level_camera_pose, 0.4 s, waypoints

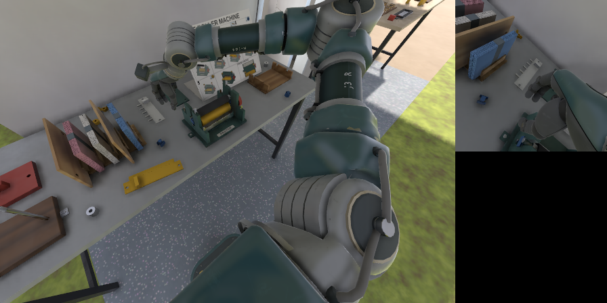R -201 368 438, -4 100 -5, -78 0 63, 36, tips 15 22 124, 24 72 125, 6 73 125, -10 40 66, -21 39 59. Base. Head -39 57. Camera 547, 0 84 55, 100 0 0
R450592360496600495422500563036t500500500i500500500m500500500r500500500l500500500 B500500500 E500500

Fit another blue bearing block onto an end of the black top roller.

R435600351495599491416500554036t499500500i500499500m500498500r500500501
